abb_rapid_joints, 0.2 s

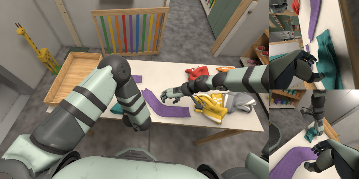R joints 123 35 18 112 -2 -20 -101, 423 -152 103, 0 1 -100, 9 100 1, 40, tips 13 13 104, 18 65 105, 4 66 105, -11 66 102. L joints 101 -23 37 115 80 38 13, 412 82 42, 28 58 -77, -87 49 6, 40, tips 13 -13 104, 18 -66 105, 3 -66 105, -11 -66 102. Torso joints 748. Base. Head 5 58. Camera 123 4 686, 52 5 -85, 9 -100 0
T_ROB_R: MoveAbsJ [123.3,35.1,18.5,112.3,-2.4,-19.7,-101.5], vmax, fine, tool0;
T_ROB_R: g_MoveTo 39.8;
T_ROB_R: Set_thumb [12.6,13.0,104.1];
T_ROB_R: Set_index [17.8,65.4,105.1];
T_ROB_R: Set_middle [3.6,65.5,105.3];
T_ROB_R: Set_ring [-10.6,66.2,102.3];
T_ROB_L: MoveAbsJ [100.9,-22.9,37.2,114.8,80.2,37.9,13.3], vmax, fine, tool0;
T_ROB_L: g_MoveTo 40.5;
T_ROB_L: Set_thumb [12.8,-12.8,104.4];
T_ROB_L: Set_index [17.6,-65.8,105.0];
T_ROB_L: Set_middle [3.2,-65.9,104.8];
T_ROB_L: Set_ring [-10.6,-66.0,102.2];
Set_torso [747.5];
Set_base [0.0,0.0,0.0];
Set_head [5.1,58.1];

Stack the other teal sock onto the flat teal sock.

T_ROB_R: g_MoveTo 39.5;
T_ROB_R: Set_thumb [12.7,13.0,104.1];
T_ROB_R: Set_index [17.8,65.2,105.0];
T_ROB_R: Set_middle [3.5,65.4,105.4];
T_ROB_R: Set_ring [-10.6,66.0,102.3];
T_ROB_L: MoveAbsJ [103.8,-21.2,39.5,117.7,79.2,37.3,12.8], vmax, fine, tool0;
T_ROB_L: g_MoveTo 40.7;
T_ROB_L: Set_thumb [12.8,-12.2,104.1];
T_ROB_L: Set_index [17.7,-65.7,105.0];
T_ROB_L: Set_middle [3.3,-66.3,104.5];
T_ROB_L: Set_ring [-10.7,-66.1,102.2];
Set_base [-0.1,0.1,0.0];
